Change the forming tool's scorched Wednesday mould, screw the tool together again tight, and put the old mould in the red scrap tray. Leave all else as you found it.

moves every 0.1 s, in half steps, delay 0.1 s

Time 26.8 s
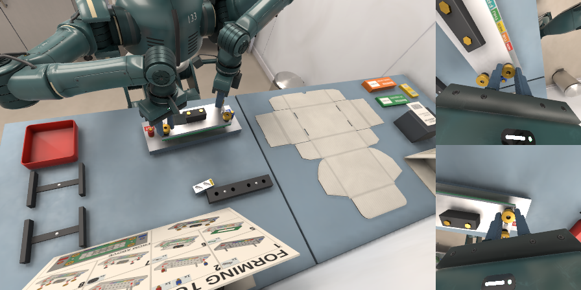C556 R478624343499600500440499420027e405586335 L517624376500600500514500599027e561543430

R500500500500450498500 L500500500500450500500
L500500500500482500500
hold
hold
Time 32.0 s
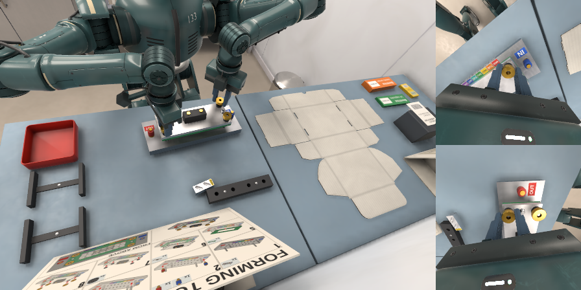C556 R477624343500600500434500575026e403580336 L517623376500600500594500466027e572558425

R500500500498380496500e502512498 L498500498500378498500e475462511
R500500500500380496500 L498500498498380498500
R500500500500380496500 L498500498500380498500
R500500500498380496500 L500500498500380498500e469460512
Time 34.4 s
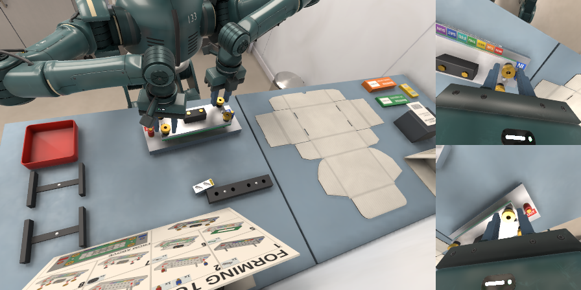C556 R478624343500600500400500508036e403583335 L517623376500600500591500541037e569552427

R502500500502620502500 L500500500500620500500
R500500500502620502500 L500500500500618500500
R500500500500618502500 L500500500502618500500e513528490
R500500500500618502500 L500502500502618500500
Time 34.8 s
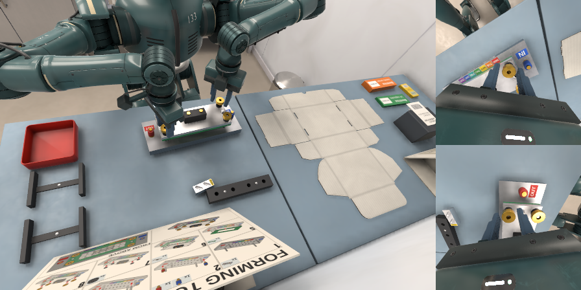C556 R478624343500600501443499582036e403580336 L517623376500600499589500455037e573560425

R500500500502618502500e495478507 L500500500500618500500
R500500500502618500500 L500500500500618502500
R500498500500620502500 L500500500500620502500e509526493
R500500500502620502500 L500500498500620500500
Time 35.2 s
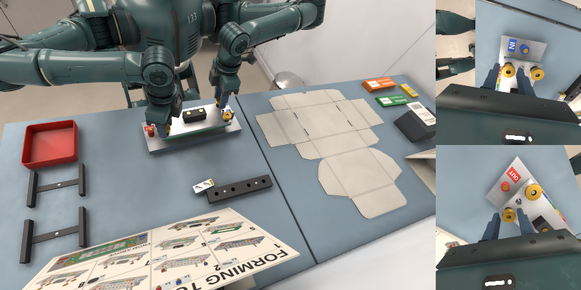C556 R478624342500600500527500596036e402576337 L517623376500600500523500403037e575566422

R500500500502616502500 L500500500500618500500
R500500500502604502500 L500500500502604500500
R500500500500586502479 L500500500500584500478e501514494
R500500500500546500500 L498500500500544500500
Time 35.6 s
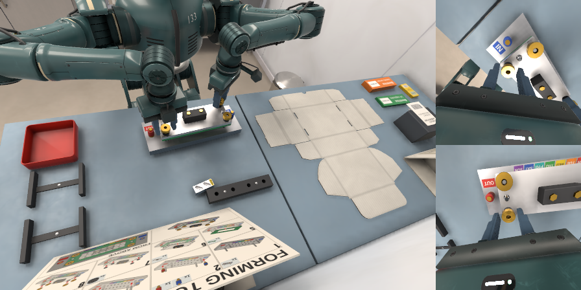C556 R477624343500600500590500543036e402573338 L517623376500600500442500419037e577572420

R500500500500502500500 L500500500500502500500
R500500500500456498500 L498500498500458500500
R500500500500420498500e502506498 L498500498500420500500
R500500500498396498500 L498500498500396500500
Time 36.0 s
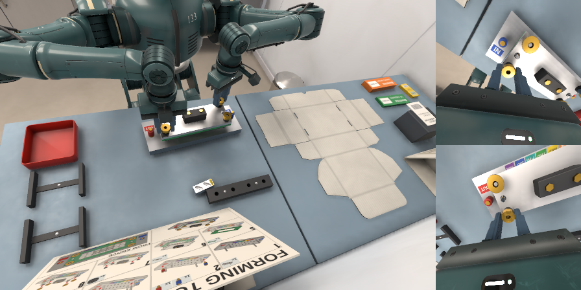C556 R478624343500600500593500537027e402573338 L517623376500600500436500423027e577572421

R500500500498386498500 L498500500500384500500e493470511
R500500500500384498500 L498500500500380500500
R500500500500380498500 L498500500500378498500
R500500500498380496500 L498500500500380500500e489468511
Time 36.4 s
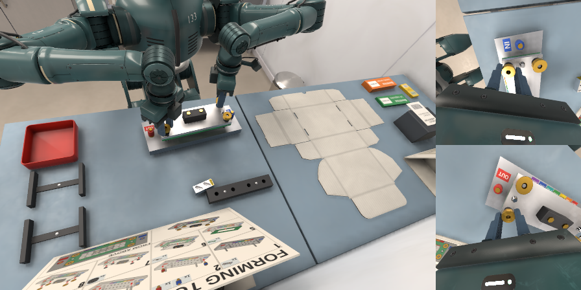C556 R478624343500600500537500593027e402576337 L517623376500600500512500401027e576566422

R500500500500380496500 L498500500500378500500
R500500498498382498500e502514496 L498500500500380498500
R500500498498380498500 L498500500500380498500
R500500498498380498500e502508498 L498500500500382498500
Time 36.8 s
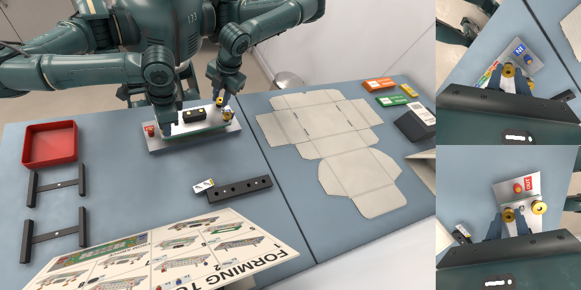C556 R478624343500600500451499587027e403580336 L517623376500600500585500447027e573560424

R500500498498382496500 L498500500500382498500
R500500498498382496500 L498500500500380498500e475460513
R500498498498382496500 L498498500500380498500
R500498498498380496500 L498498502500380498500
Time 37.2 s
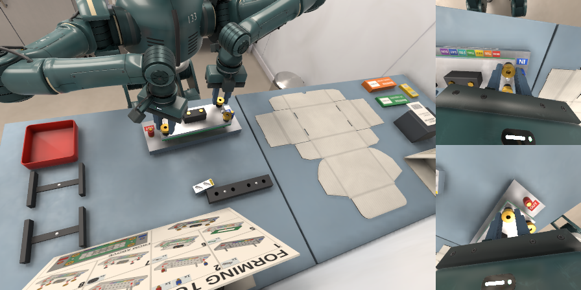C556 R478624343499600501402499518026e404583335 L517623376499600500595500532027e569553427

R500496498498380496500 L498496502500380498500
R500496498498382496500e500508498 L498496500500382498500e465458514
R500498498498384498500 L498496500500384500500
R500498498498396498500 L498496500500396500500
